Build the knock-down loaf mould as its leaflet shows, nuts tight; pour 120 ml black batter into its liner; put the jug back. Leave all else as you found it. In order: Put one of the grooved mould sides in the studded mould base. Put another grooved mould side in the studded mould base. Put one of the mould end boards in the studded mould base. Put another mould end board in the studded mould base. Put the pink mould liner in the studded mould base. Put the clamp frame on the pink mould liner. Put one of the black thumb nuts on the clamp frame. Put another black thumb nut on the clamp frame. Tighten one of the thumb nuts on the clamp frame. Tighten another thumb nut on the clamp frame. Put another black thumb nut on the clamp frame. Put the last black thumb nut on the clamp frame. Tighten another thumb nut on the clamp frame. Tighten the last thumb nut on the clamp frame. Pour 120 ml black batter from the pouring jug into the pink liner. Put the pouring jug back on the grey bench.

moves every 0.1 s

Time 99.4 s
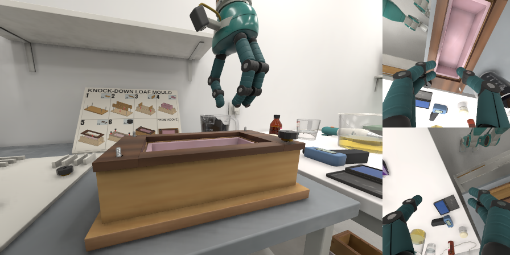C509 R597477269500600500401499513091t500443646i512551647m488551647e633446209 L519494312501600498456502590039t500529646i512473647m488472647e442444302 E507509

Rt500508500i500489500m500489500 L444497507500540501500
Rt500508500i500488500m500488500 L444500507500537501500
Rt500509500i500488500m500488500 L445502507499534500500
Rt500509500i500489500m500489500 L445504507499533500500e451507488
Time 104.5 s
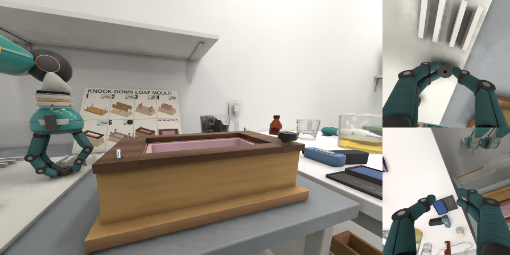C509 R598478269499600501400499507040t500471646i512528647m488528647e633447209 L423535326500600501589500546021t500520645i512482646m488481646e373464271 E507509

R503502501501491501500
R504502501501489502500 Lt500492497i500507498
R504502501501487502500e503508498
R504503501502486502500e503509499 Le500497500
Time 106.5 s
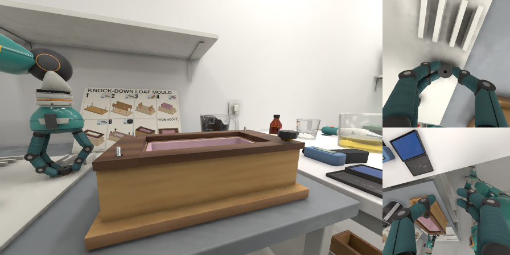C509 R596490282471595506509509401040t500471646i512528647m488528647e638469217 L423535326500600501589500546021t500520645i512482646m488481646e373463271 E507509

R484507515511462501500e498512520
R482508515511462501500e497509521
R481506515511462501500e496507522
R480504515512461501500e495505522
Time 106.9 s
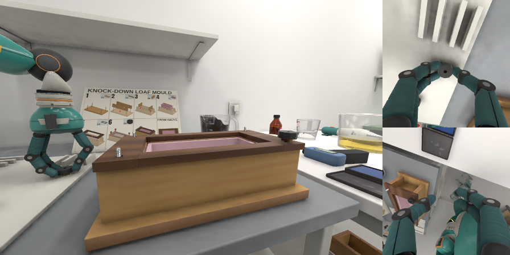C509 R589493288467594505554523419040t500471646i512528647m488528647e637473226 L423535327500600501589500546021t500520645i512482646m488481646e373463271 E507509

R478504515512461501500e494502523
R477503515512461500500e493500524
R477502514512461499500e492500525
R476500513512461499500e491498525
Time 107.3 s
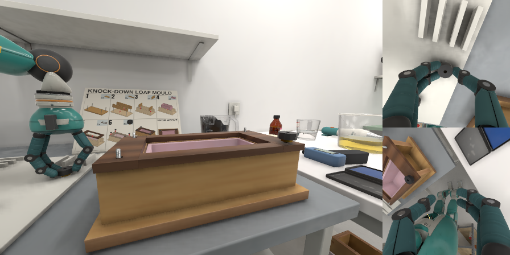C509 R578495295465594500591534476040t500471646i512528647m488528647e633474237 L423535326500600501589500546021t500520645i512482646m488481646e373463271 E507509

R476501512511461499500e490495525
R476500511511462499500e490493523
R476499510511463498500e489491522
R477498510511463498500e488490522
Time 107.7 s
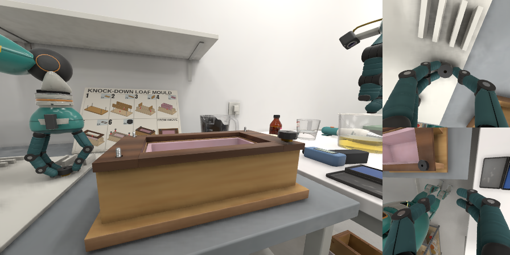C509 R568495299468595497588531535040t500471646i512528647m488528647e629471248 L423535326500600501589500546021t500520645i512482646m488481646e373463271 E507509

R478498509510464498500e488488520
R479499508509465497500e488487519
R481497507509467496500e488485517
R482497505508468496500e487487517
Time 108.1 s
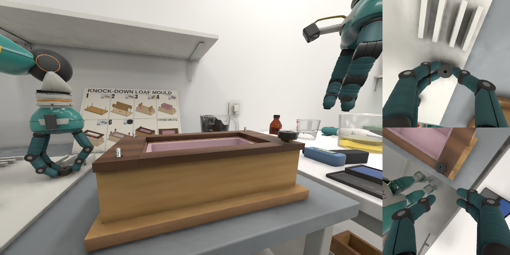C509 R559494303475597495559520578040t500471646i512528647m488528647e623465257 L423535327500600501589500546021t500520645i512482646m488481646e373463271 E507509

R483496505508469496500e487486515
R484497505507470496500e487483513
R486497504506472496500e488483511
R488497503505474495500e488484510
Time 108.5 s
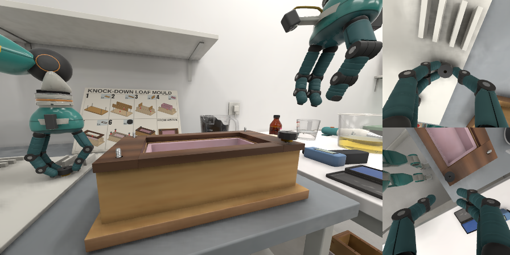C509 R553493305482598495524509597040t500471646i512528647m488528647e618459263 L423535327500600501589500546021t500520645i512482646m488481646e373463271 E507509

R489497503504476495500e489486509
R490496503504478496500e488484508
R492498503503480496500e490486506
R493497503503482496500e491487505
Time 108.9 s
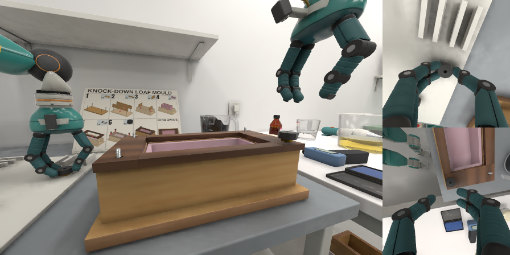C509 R548491306491600497487502599040t500471646i512528647m488528647e613452266 L423535327500600501589500546021t500520645i512482646m488481646e373463271 E507509

R494498502503484496500e491489505
R495497502502486496500e493492504
R496497501502487497500e493491503
R497499501501490497500e495493502
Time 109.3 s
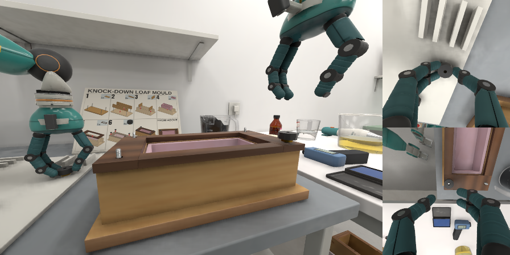C509 R546490307497600499465500594040t500471646i512528647m488528647e610448268 L423535327500600501589500546021t500520645i512482646m488481646e373463271 E507509

R498498501501492497500
R499498501501494498500e498495500
R499499501500496499500
hold
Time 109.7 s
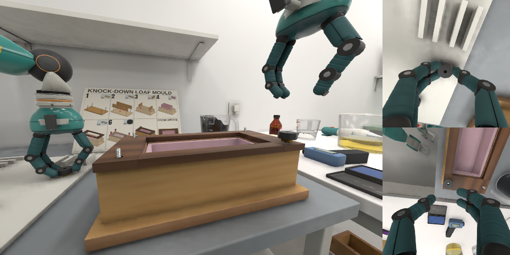C509 R545490308500600500456500590040t500471646i512528647m488528647e608446268 L423535327500600501589500546021t500520645i512482646m488481646e373463271 E507509

hold
R500514499501492500500 L500484500
R500527498501486500500 L500469500
R501527498500490500500 L501462500
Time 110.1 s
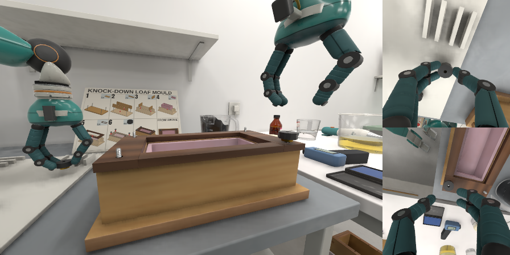C509 R545495307500600500447500585040t500471646i512528647m488528647e609449269 L423528326500600501589500546021t500520645i512482646m488481646e373461270 E507509

R501519499 L502464500500499500500
R500511500500499500500 L508469500500491500500
R500505500 L515475499500483500500
L521480497500477500500
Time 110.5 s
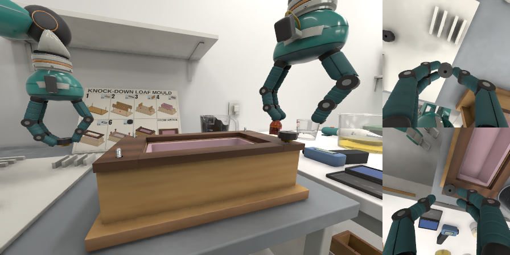C509 R545501307500600500444500583040t500471646i512528647m488528647e610452269 L426515326500600502582500557021t500520645i512482646m488481646e374457271 E507509

L523483497500473500500e510494512
R500500500 L524486498500471500500e510494512
Re500496498 L524487497500470499500e510495513
L523488497500468499500e510496511
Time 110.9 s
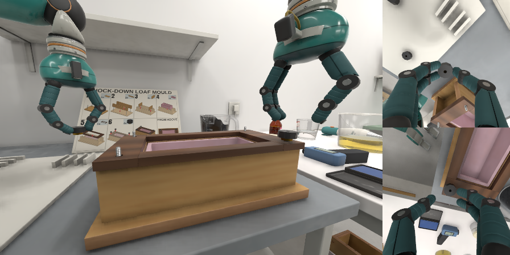C509 R545501307500600500444500583040t500471646i512528647m488528647e610451269 L436508325499600501552499585021t500520645i512482646m488481646e378455276 E507509

L523488497500467500500
L524492497499465500500
L524490498500463500500
L523492497500463499500
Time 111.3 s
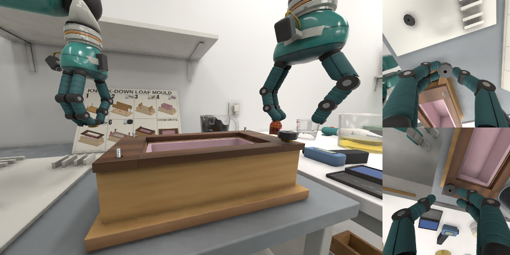C509 R545501307500600500444500583040t500471646i512528647m488528647e610451269 L445504323499600501510499600021t500520645i512482646m488481646e384454282 E507509

L523494497500461499500
L524495497500460500500
L524495497500458500500e516491511
L524496497500456500500e517492511
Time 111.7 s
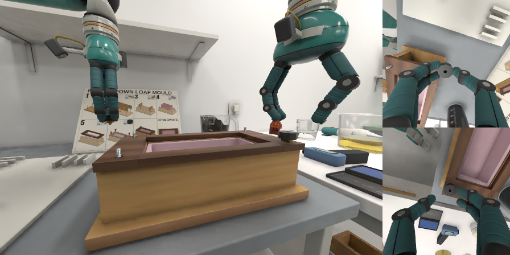C509 R545501307500600500444500583040t500471646i512528647m488528647e610451269 L456501322500600501447499585021t500520645i512482646m488481646e391451287 E507509

L523497497500455500500e516493510
L523499497500454499500e515495509
L521503497500455499500
L515506498501468500500
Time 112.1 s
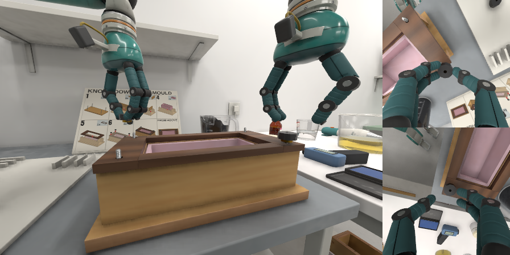C509 R545501307500600500444500583040t500471646i512528647m488528647e610451268 L466501320500600500406500533021t500520645i512482646m488481646e397450291 E507509

L508511499500484500500
L503509500500494499500
L501505500
L500502500500499500500
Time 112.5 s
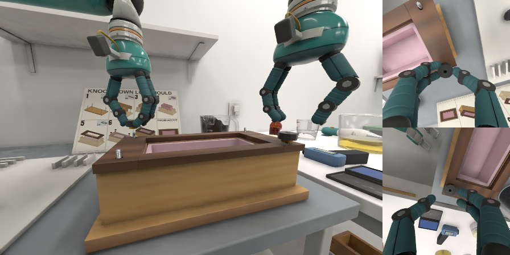C509 R545501307500600500444500583040t500471646i512528647m488528647e610451269 L469505320501600501402500518021t500520645i512482646m488481646e399451292 E507509

hold
hold
hold
hold
R497505501500500501500 L500502500500498500500
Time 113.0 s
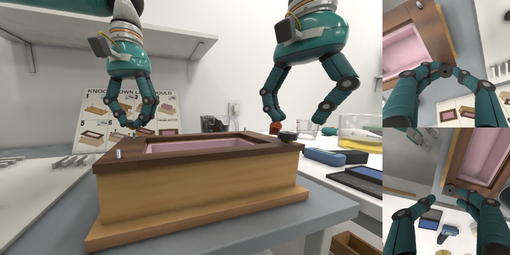C509 R545501307500600500444500583040t500471646i512528647m488528647e610451269 L469505320500600500402500518021t500520645i512482646m488481646e399451292 E507509

R495509503 L500504500499496499500
R495512503 L500507500
R497513502499499500500 L499507501
R499513500 L500508500
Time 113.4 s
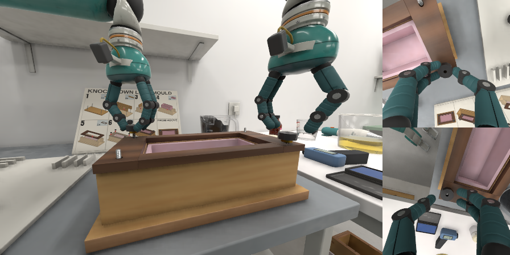C509 R544506308499600500444500583040t500471646i512528647m488528647e609454270 L468507320501600499401501514021t500520645i512482646m488481646e398452292 E507509

R500512500 L500507500
R500508500 L500504500
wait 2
Rt500501500i500499500m500499500
Rt500505499i500496499m500496499
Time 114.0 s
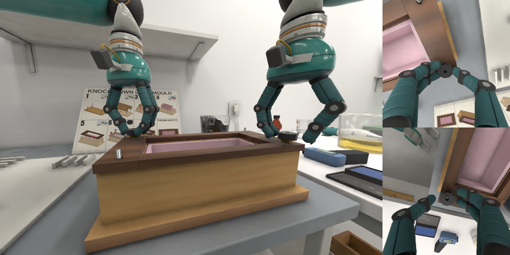C509 R544509308499600500443500582040t500471646i512528647m488528647e609455270 L468509320501600499401501514021t500520645i512482646m488481646e398453292 E507509

Rt500503500i500497500m500497500
Rt500505499i500496499m500496499
Rt500500501i500499500m500499500
Rt500499500
Ri500501500m500501500
hold
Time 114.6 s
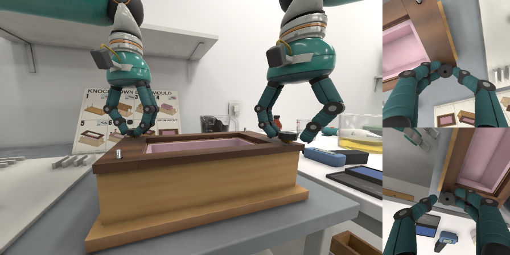C509 R544509308499600500443500582033t500474646i512524646m488524646e609455270 L468509320501600499401501514021t500520645i512482646m488481646e398453292 E507509

hold
Rt500504500i500497500m500497500
Rt500505500i500496500m500496500
hold
Rt500504500i500496500m500496500
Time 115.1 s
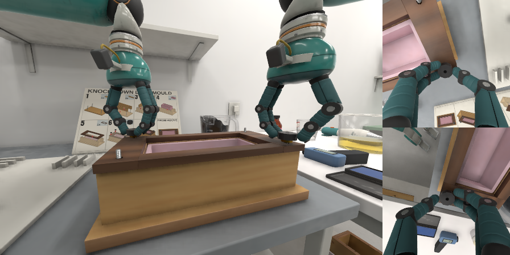C509 R544509308499600500443500582025t500478645i512521646m488521646e609455270 L468509320501600499401501514021t500520645i512482646m488481646e398453292 E507509

Ri500499500m500499500
Rt500509497i500494498m500494498
Rt500515494i500490497m500489497
Rt500515494i500489497m500489497
R499500500500504500500m500489497 L500500500500504500500
R499500500501524501500m500490497 L500500500500524500500
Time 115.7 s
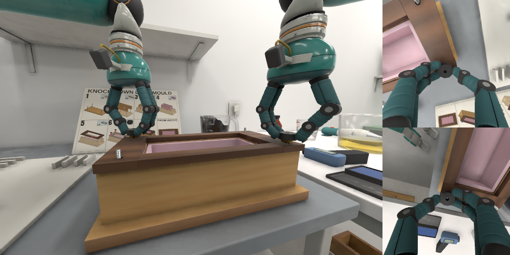C509 R543509308499600500449500586020t500481645i512518646m488519646e609455270 L468509320501600499402501521021t500520645i512482646m488481646e398453292 E507509

R499500500501546501500t500513495i500492497 L500500501500546500500
R499500500500556501500t500512496i500493498m500491498e499493499 L500500501500556500500
R499500499500558501500t500510497i500494499m500493498 L500500501500558500500e502503502
R499500499500559501500t500511496i500493498m500492497 L500500501500559500500
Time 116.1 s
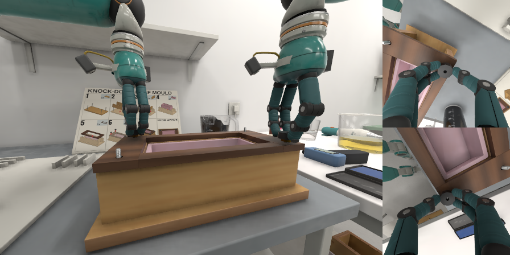C509 R543509308499600501518499598021t500481645i512519646m488519646e609453270 L469509321501600499440501580021t500520645i512482646m488481646e399455293 E507509

R499500500500558501500i500493498 L500500501499558500500
R499500500500559501500t500509497i500493498m500492498e497493500 L500500501499559500500
R499500500500559500500t500508497i500494498m500493498 L500500501500559500500
R499500500500558501500 L500500500500558500500i500508497
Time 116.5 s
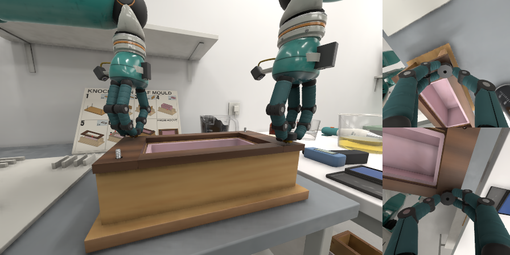C509 R543509308499600502586500550021t500481645i512519646m488520646e608450270 L469509321499600499522502598021t500520645i512482647m488481646e399457294 E507509

R499500500500559501500e497493500 L500500500500559500500
R499500500500559501500 L500500500500559500500
R499500500500559501500 L500500500500559499500e500501500
R499500500500558501500 L500500500500559499500
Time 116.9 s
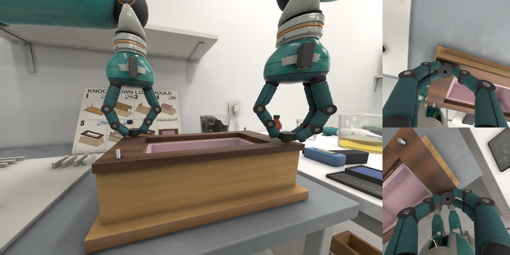C509 R543509309500600502590500456021t500481645i512519646m488520646e607448269 L469509320499600500593501536021t500520645i512482646m488481646e400459295 E507509

R499500500500559501500e496492500 L500500500500559500500
R499500500500559501500 L500500500500558500500
R499500500500558501500 L500500500500558500500
R499500500500558501500e498493499 L499500500500559500500t500490497i500508497m500507498
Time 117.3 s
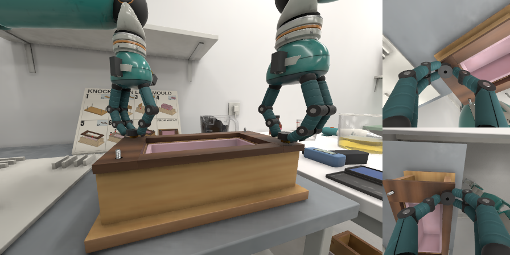C509 R543509309501600500525500403021t500481645i512519646m488519646e606445269 L469509320499600501588502452021t500520645i512482646m488481646e400461295 E507509

R499500500500558501500 L499500500499559500500
R499500500500559501500 L499500500499559499500e498502499
R500500500500559501500t500510497i500494498 L500500500500559499500i500508498
R499500500501559501500m500493498 L499500500500559499500
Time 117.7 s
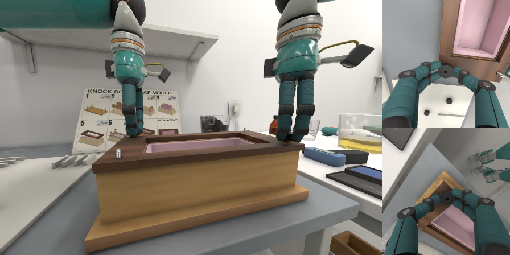C509 R544509309501600499442500419021t500480645i512518646m488519646e606442269 L469509320500600501520501402021t500520645i512483646m488482646e399462295 E507509

R499500500501559501500e498491498 L499500500500559500500
R500500500500559501500 L499500500500559500500t500491497i500507498m500505498
R500500500500558501500 L499500500500559500500
R500500500500559501500 L499500501499559500500t500492498i500506498m500505499e500502500
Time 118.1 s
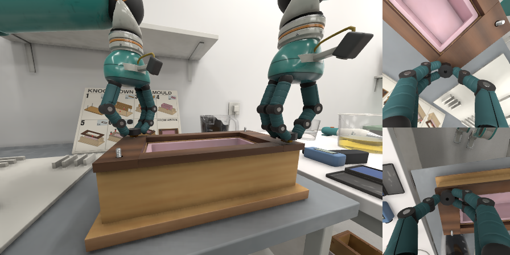C509 R544509309500600499400500492021t500480645i512518646m488519646e605439267 L469509320501600501438502422021t500520645i512482646m488481646e398465295 E507509

R500500500500555501500t500507498i500496499m500495499 L499500501499555500500t500494498i500505498m500504499
R500500500500534501500t500502500i500499500m500498500 L500500500500534500500t500498500i500502500m500501500
R500500501500513500500t500499500i500501500m500501500 L500501500500513500500t500501500i500499500m500499500
R500500501t500498500i500502500m500502500 Lt500502500i500498500m500498500
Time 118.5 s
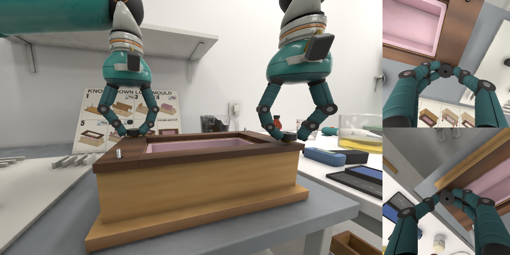C509 R544509308499600499406500534024t500479646i512519646m488520646e605437267 L469509320501600500411501454024t500522646i512481647m488480646e398465295 E507509

Rt500497500i500503500m500503500 Lt500503500i500497500m500497500
Rt500497500i500504500m500504500 Lt500504500i500496500m500496500
Rm500502500 Lt500503500i500495500
Rt500497500m500502500
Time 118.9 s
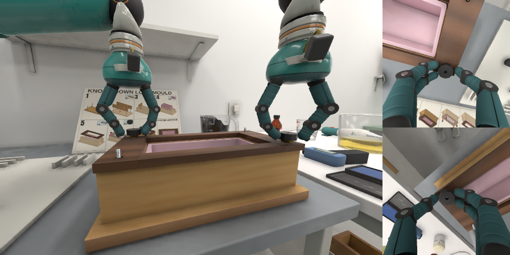C509 R544509309499600499406500534030t500476646i512523646m488523646e605437267 L469509320501600500411501454032t500525646i512477647m488477646e398466295 E507509

Ri500502500 Lm500498500
hold
R500500500500496500500m500501500 L500499500500496500500
R500500500501476500500e500501500 L500499500500476501500
R500500500501454500500 L499499500500454501500t500501500
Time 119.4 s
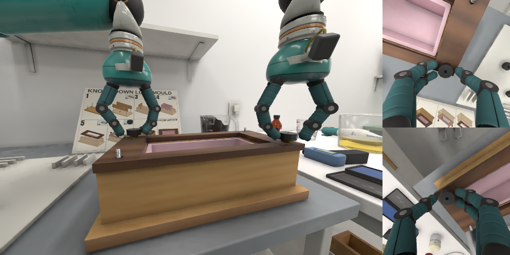C509 R544509309499600499402499519034t500474646i512525646m488525646e605438267 L469509320501600500419501441034t500526646i512475647m488475646e399465295 E507509

R500500500500444500500 L500500500500444501500
R499500501500442499500 L501500500500441500500e501495500
R499500501500441499500 L501500500500441500500
R499500501500441499500e499504503 L500500500501441500500
